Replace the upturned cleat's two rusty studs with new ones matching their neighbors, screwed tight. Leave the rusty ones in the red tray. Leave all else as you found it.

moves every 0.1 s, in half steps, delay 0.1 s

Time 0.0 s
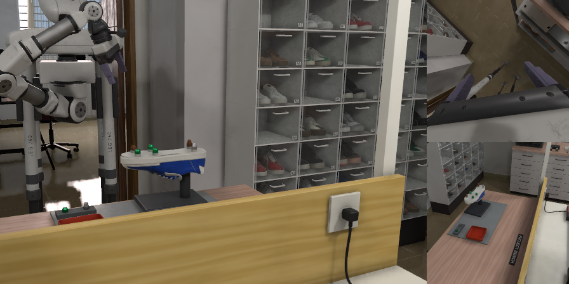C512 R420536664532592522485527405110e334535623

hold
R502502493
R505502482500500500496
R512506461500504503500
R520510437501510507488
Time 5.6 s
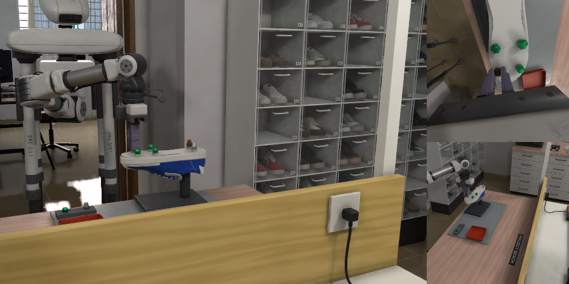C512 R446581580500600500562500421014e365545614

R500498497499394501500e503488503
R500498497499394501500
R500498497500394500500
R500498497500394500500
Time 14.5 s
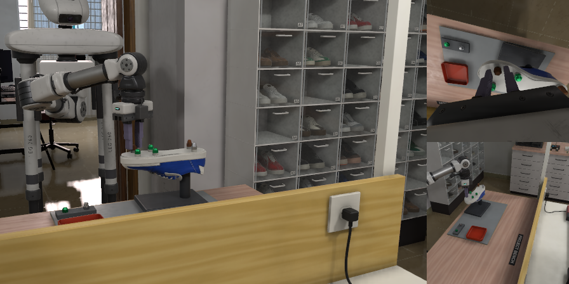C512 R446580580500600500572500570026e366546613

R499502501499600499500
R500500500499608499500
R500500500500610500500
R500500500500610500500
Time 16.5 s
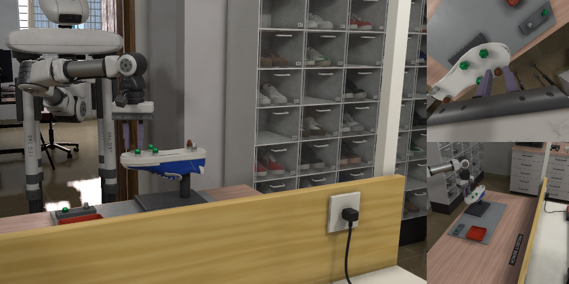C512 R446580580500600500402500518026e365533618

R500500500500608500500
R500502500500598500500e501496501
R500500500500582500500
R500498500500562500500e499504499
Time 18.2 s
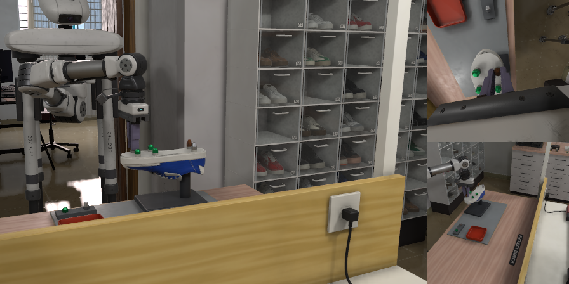C512 R446580580500600500438500578014e365535617

R500498500500404500500
R500498500500396500500
R500498500500394500500
R500498500500394500500
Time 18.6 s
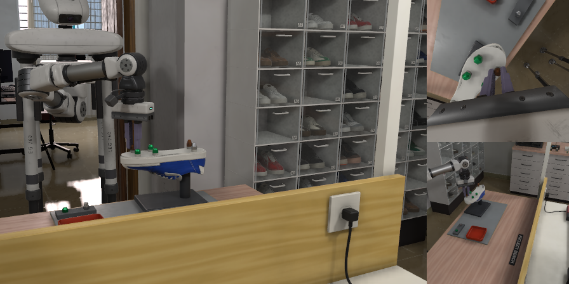C512 R446580580500600500401500514014e365539616

R500498500500394500500
R500498500500394500500
R500498500500394500500
R500496500500394500500
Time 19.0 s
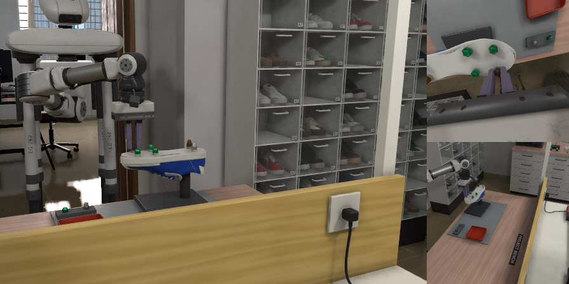C512 R446580580500600500420500439014e365542614

R500496500499394501500
R500496500499394501500
R500496500500394500500
R500496500501394501500e501498501
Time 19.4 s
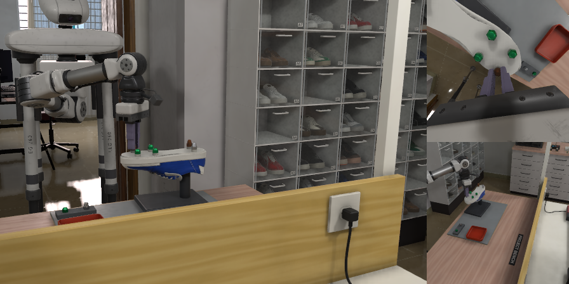C512 R446580580500600500487500401014e365544614

R500496500500394503500
R500496500499394501500
R500496500500394500500
R500496500500394500500
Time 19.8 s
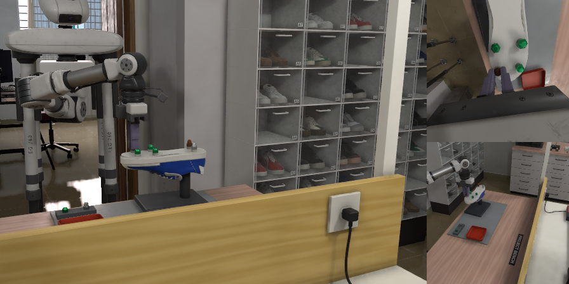C512 R446580580500600500562500421014e365545613

R500496500500394500500e497482506
R500496500500394500500
R500494500499394501500
R501494499499394501500
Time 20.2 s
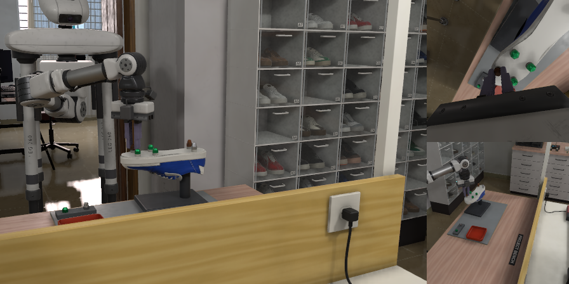C512 R446580580500600500599500489014e365544614

R501494499500394500500
R501494499500394500500e500490503
R500494500500398500500e497480506
R500494500497414500500
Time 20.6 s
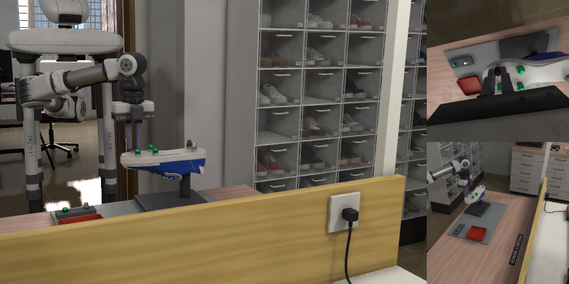C512 R446580580500600501578500562014e365544614

R501494499499434501500
R501494499500462500500
hold
hold
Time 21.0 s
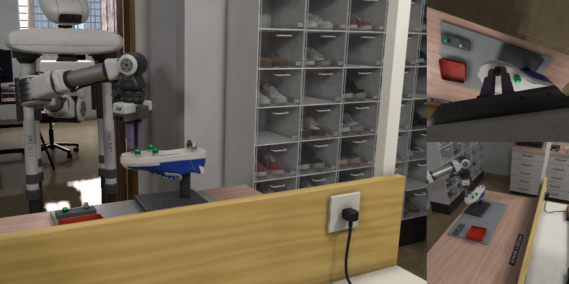C512 R446580580500600501555500584014e366544614

hold
R500500500500500500500
hold
hold
hold
R500500500500500500512
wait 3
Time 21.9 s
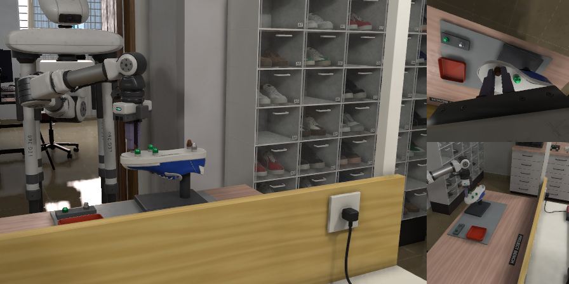C512 R446580580500600501554499584026e366544614

R500498500500512500500
R500496500497538500500
R500496500497566500500
R500498500500590500500
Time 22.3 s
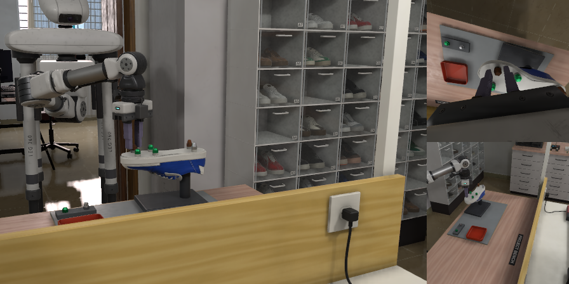C512 R446579580500600500569501572026e365543614

R501500499501604499500
R501500499499610499500
R500500500499610499500
R499500501500610500500
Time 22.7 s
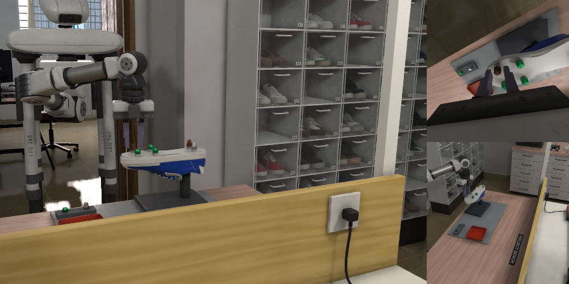C512 R446579580500600500600500503026e365540615

R500502500500612500500
R500500500500612500500
R500500500499610499500
R500500500499610499500
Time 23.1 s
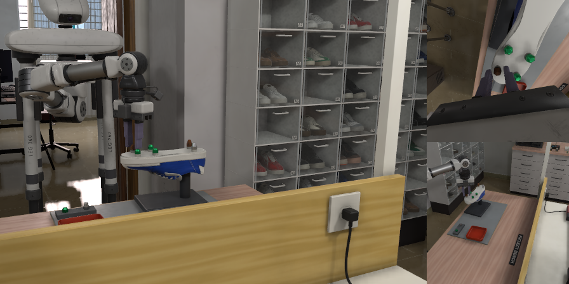C512 R446579580499600500569501428026e365537616

R500500500499610499500
R500502500500610500500
R500500500500610500500
R500500500499610499500e499498501
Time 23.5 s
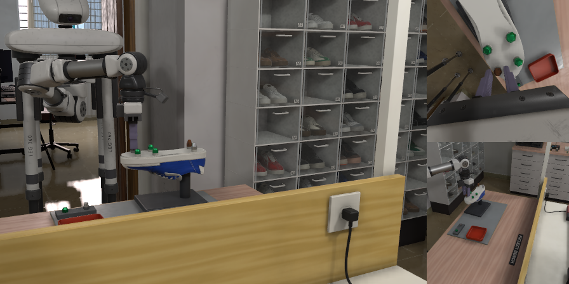C512 R446580580499600500494500400026e365533618

R500500500499610499500
R500502500500610500500e501502499
R500500500500610500500e500504497
R500500500499610499500
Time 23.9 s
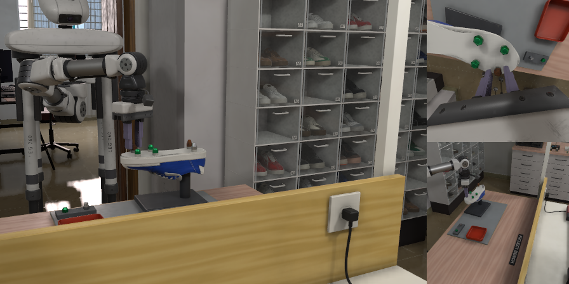C512 R446580580500600500423500436026e365533618

R499500499499612499500e499498501
R500500500500612500500e499508499
R500502500500610500500
R500500500500610500500e499504499
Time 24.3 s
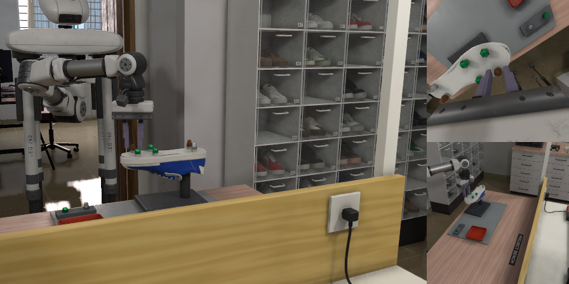C512 R446580580500600500401500514026e365533618

R500498500500606500500
R500500500500594500500
R500500500500576500500
R500500500500556500500e500500500
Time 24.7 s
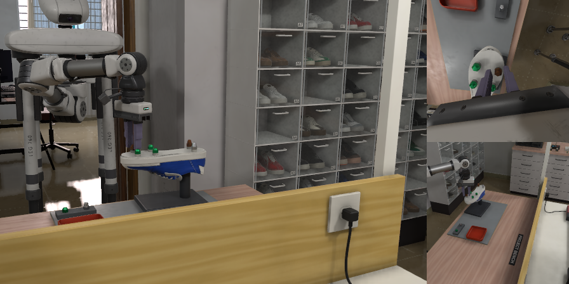C512 R446580580500600500436500577026e365532618

R500500500500536500500e499512496
R500502500500516500500
hold
hold
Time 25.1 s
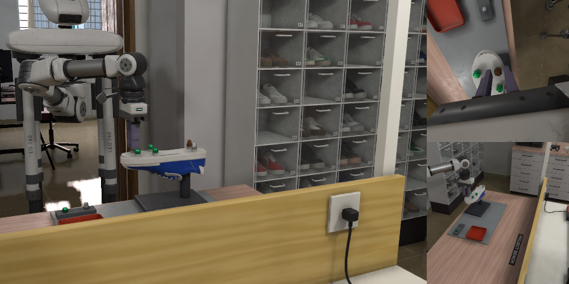C512 R446580580500600500456500590026e365533618

R500500500500498500474
hold
R500500500500500500500
hold
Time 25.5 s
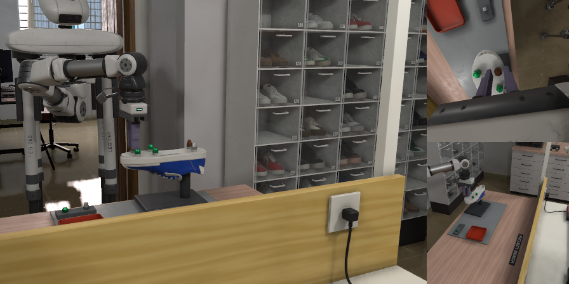C512 R446580580500600500455500589015e365533618

hold
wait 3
R500500500500472500500
R500500500500442500500
R500500500500418500500
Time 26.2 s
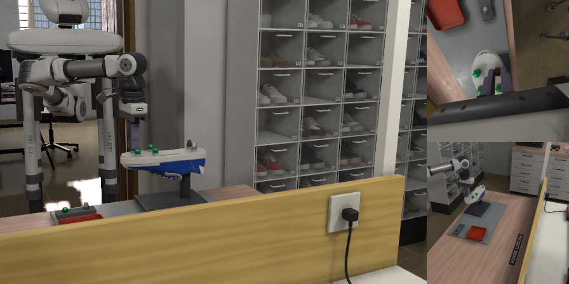C512 R446580580500600500443500582014e365534617

R500498500500404500500
R500498500500396500500
R500498500500394500500
R500498500500394500500
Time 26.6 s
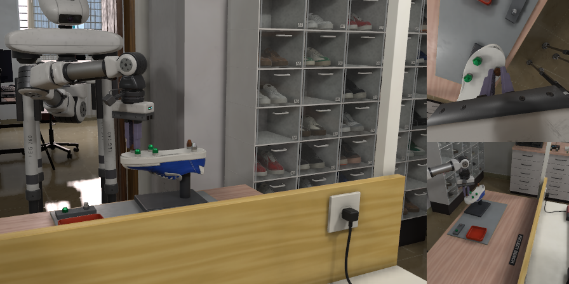C512 R446580580500600500403500524014e365538616

R500498500500394500500
R500498500500394500500
R500498500500394500500
R500498500500394503500
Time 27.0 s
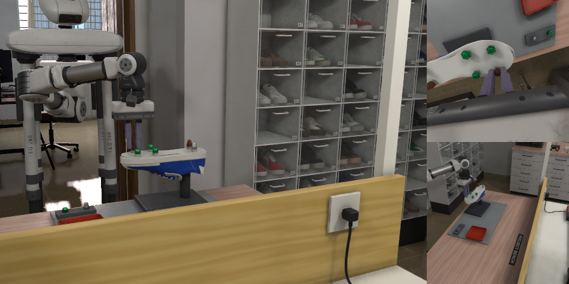C512 R446580580500600500415500447014e365541615

R500496500500394503500
R500496500500394500500
R500496500500394500500
R500496500500394500500
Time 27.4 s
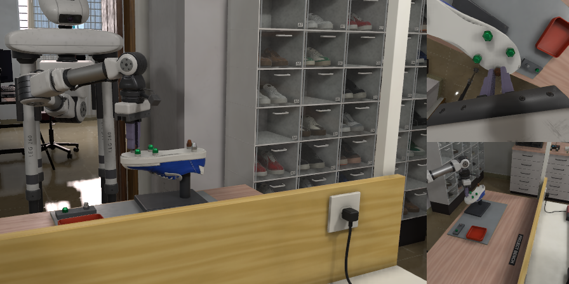C512 R446580580500600500478500402014e365544614

R500496500500394500500e503494500
R500496500499394501500
R500496500499394501500
R500496500500394500500
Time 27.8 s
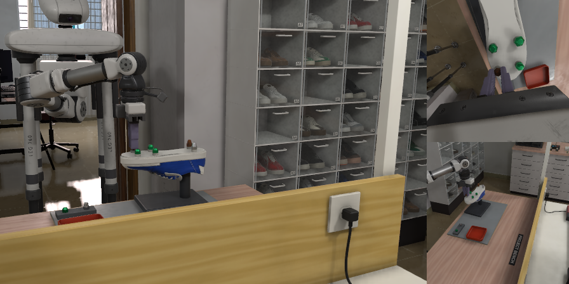C512 R446580580500600500554500416014e365544614

R500496500500394500500
R500496500499394501500e501484504
R500494500499394501500
R501494499500396500500
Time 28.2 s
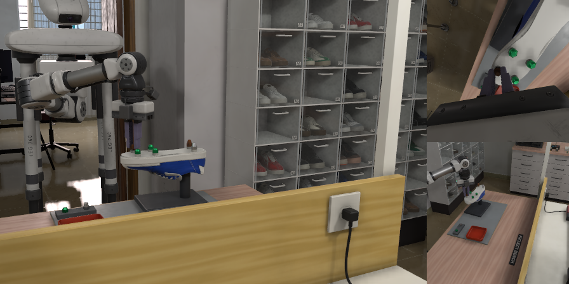C512 R446580580500600500598500479014e365543614

R500498500501394501500
R500502500501394501500
R500500500500398500500
R499500499500414500500
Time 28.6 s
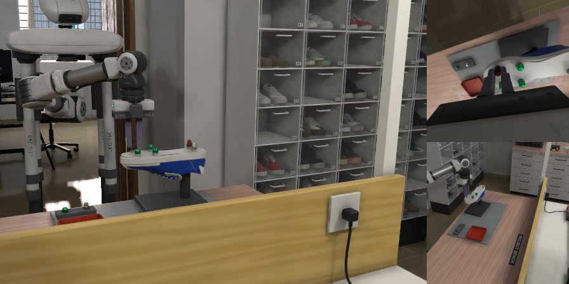C512 R446579580500600500584500555014e366546613

R499500499500434500500
R500500500500462500500
hold
hold
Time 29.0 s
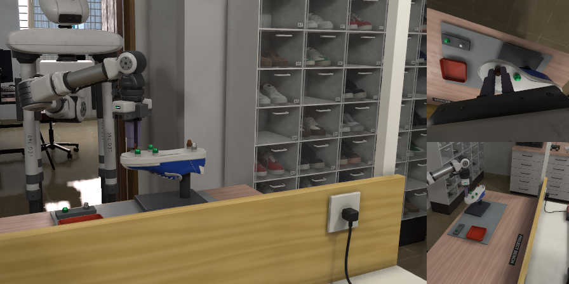C512 R446579580500600500555500584014e366546613

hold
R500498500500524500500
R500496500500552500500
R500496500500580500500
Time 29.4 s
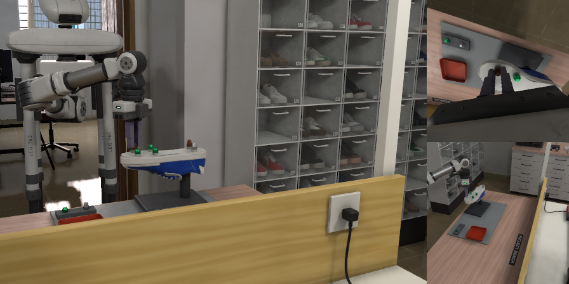C512 R446579580500600500565500576014e366546613

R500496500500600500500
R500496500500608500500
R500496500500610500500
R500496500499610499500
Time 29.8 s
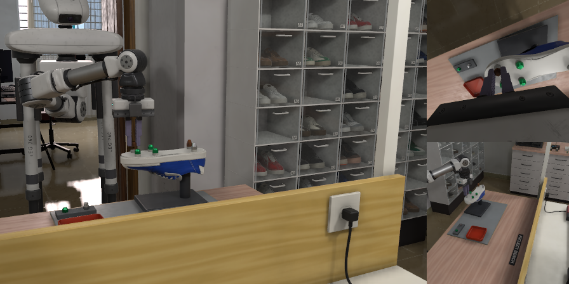C512 R446578580500600500599500513014e366543614

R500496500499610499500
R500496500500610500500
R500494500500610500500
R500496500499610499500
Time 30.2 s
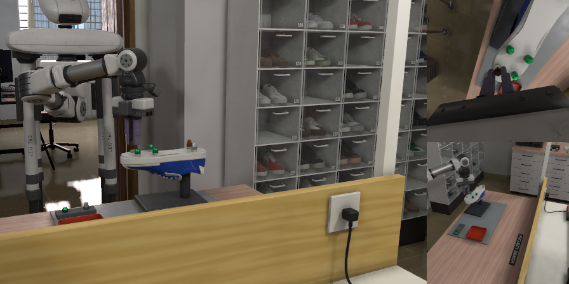C512 R446577580500600500577500436014e366539615

R500496500499608499500
R500496500500604500500
R500494500500596500500
R500486500499574499500
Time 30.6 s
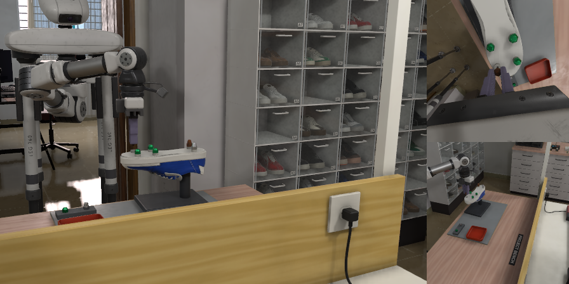C512 R446576580500600500508500400014e366536617

R497480497499550499500
R491476481497540497500
R484480460493536496500
R476498437486532491500
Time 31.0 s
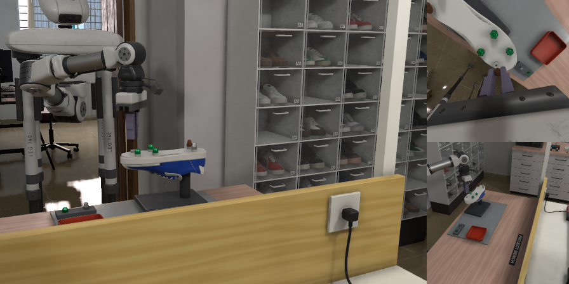C512 R445571577501600498469499405014e365532618

R468518420479528487500
R463532411475524482500e446528490
R463540411472520482500e442540489
R467548413474520481500
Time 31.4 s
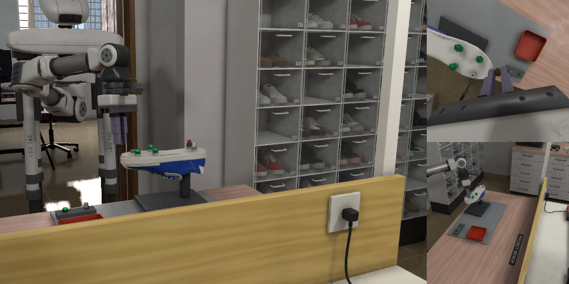C512 R437576560509598482450489414014e355538617

R468552417472520480500
R468554420474518478500
R469558421475518477500
R472562424475518477500
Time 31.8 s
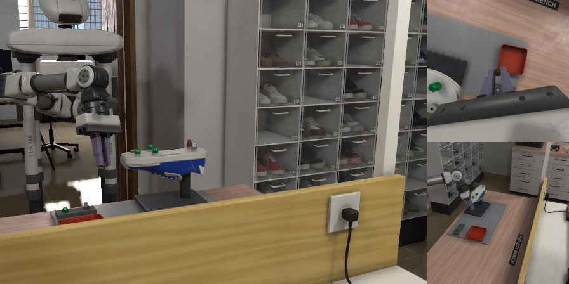C512 R430587542520590461436482425014e344546616

R473564429477518475500
R473568434478518474500
R477572441479520473500
R484570460491524473500
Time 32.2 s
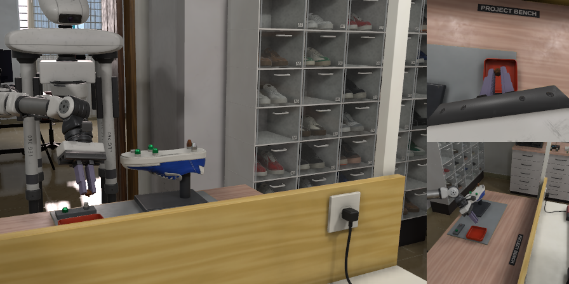C512 R424602526528577443423483439014e336558616

R492560477501526475500
R495538489506522480500
R497520497506516486500
R500508500503508492500
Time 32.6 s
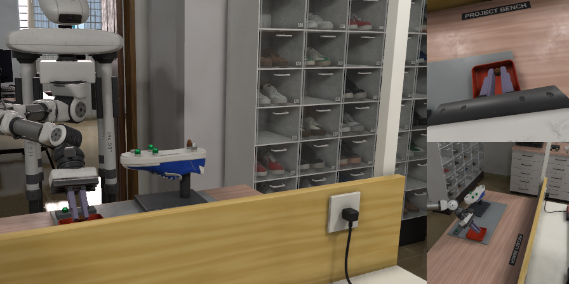C512 R422613522531573439412498453014e335566616

hold
hold
hold
R500502500
R504506499
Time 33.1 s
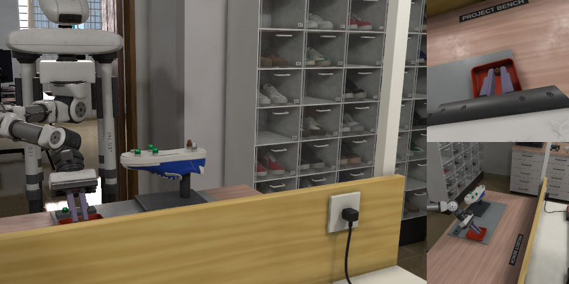C512 R423613522531572438411500455014e335567616

R506510497
R506510497
R506510497
R506510497
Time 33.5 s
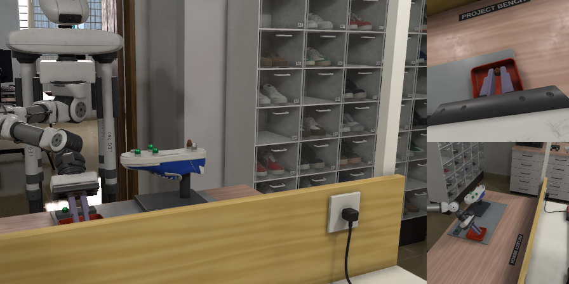C512 R424615521531572438411500455014e336568615

R506510497
R504510499
R500510500
R500510500
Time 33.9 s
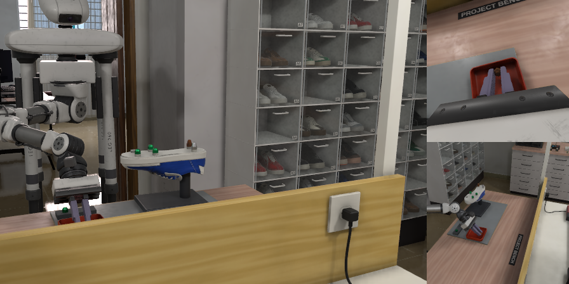C512 R425618521531572438411500455014e337569615

R500510500
R500510500
R500510500
R500510500
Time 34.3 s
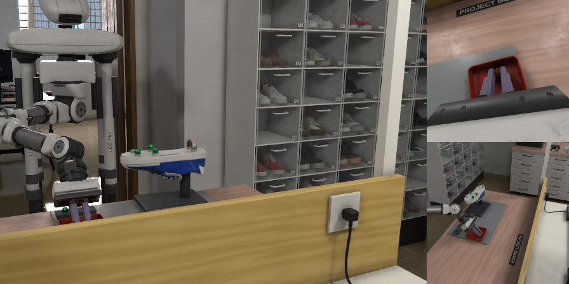C512 R425620521531572438411500455014e337570615

R500500500
hold
hold
hold
hold
hold
R500500500500500500512
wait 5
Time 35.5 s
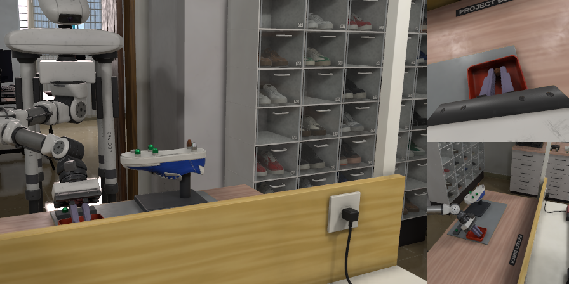C512 R425620521531572438411500455014e337570615

hold
hold
hold
hold
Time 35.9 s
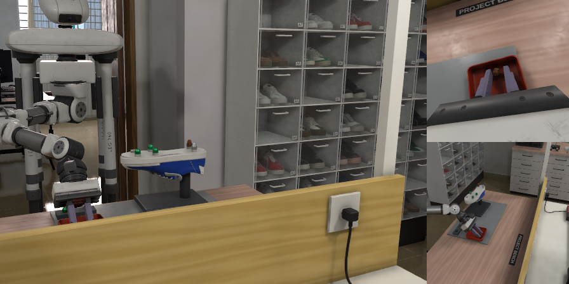C512 R425620521531572438411500455026e337570615

R500490500
R500478500501502501500
R496464507506502503500
R491458517513502505500
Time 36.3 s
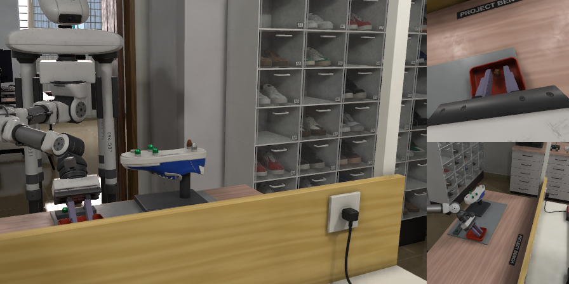C512 R424615522530574439410500455026e337567615

R481464532522502509500
R472474543529502513503
R468484550532502514500
R468488553534504515505
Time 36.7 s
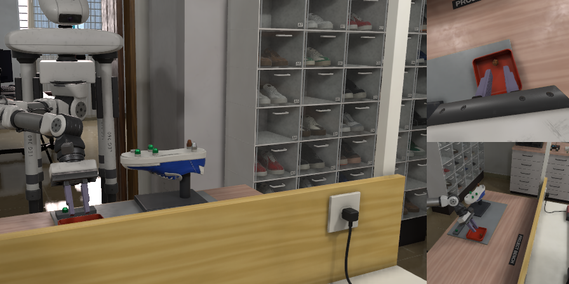C512 R419609530523586455410501457029e337560615

R466492554534504515500
R465494556534504515500
R463496557534504515500
R465496556532504516500
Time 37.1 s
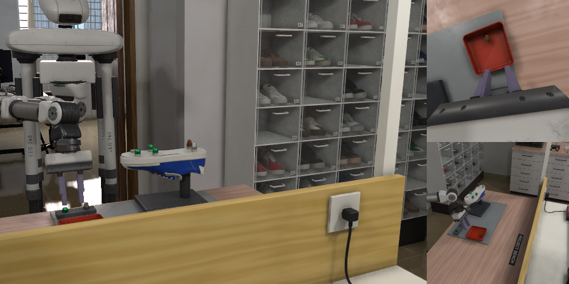C512 R412608542512597477408502460031e337555616

R465500556532504516500
R465504556532504516503
R471510547522502512500
R479514533513502507500
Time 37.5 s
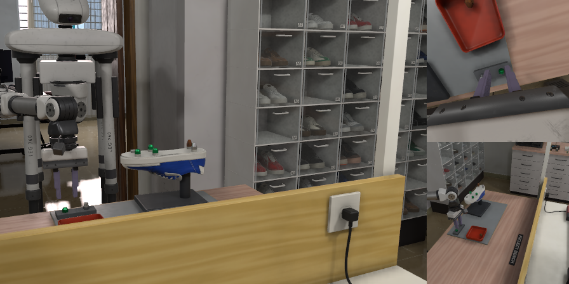C512 R405608554501600497407500462031e337553616

R488514517
R496510504503500500500
hold
hold
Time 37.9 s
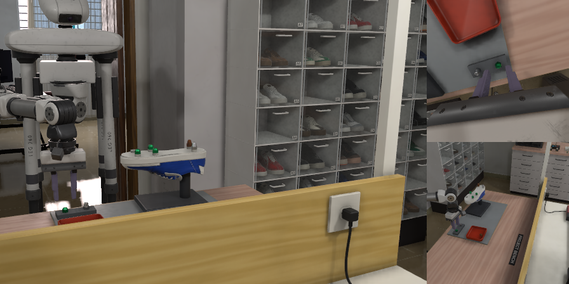C512 R403610556500600500407500462034e336554616

hold
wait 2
R500506500500500500497
R500514500500502500493
R500526500
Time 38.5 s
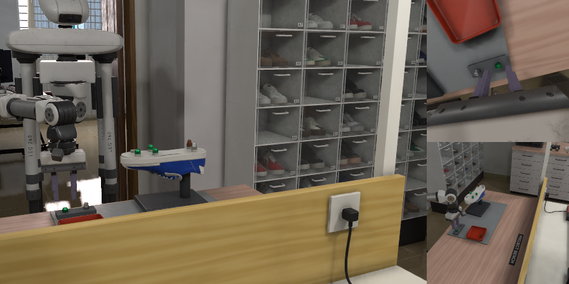C512 R403612556500600500407500463034e336555616

R500532497500502500500
R499530499
R500522500
R500512500
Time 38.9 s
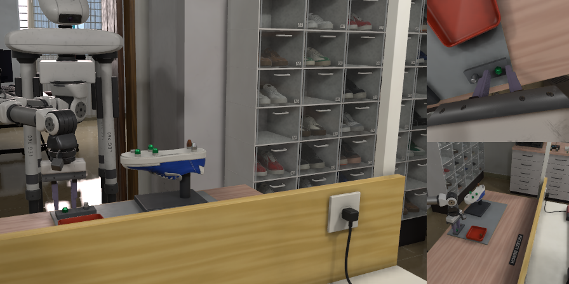C512 R403618556500600500407500464027e336558616

R500506500
hold
hold
R500500500500500500473
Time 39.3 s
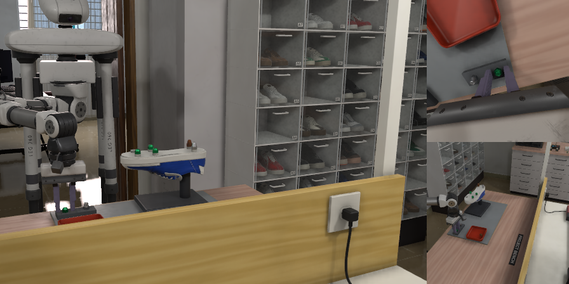C512 R403618556500600500407500464027e336558616

hold
hold
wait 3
R500490500
R501478501500498500500
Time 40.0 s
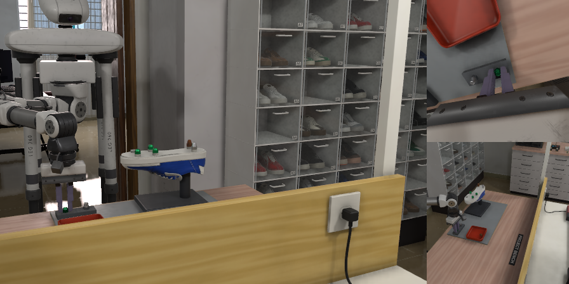C512 R403618556500600500407500464014e336558616

R506460503500492500500
R513442507500484500500
R527424513501474501500
R540412522501468501500
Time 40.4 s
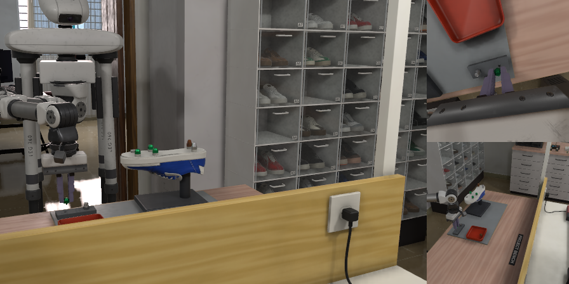C512 R405608557500600500410500456014e338552616

R553412530500466500500
R559416533500466500500
R564422535500464500500
R566428537500464500500
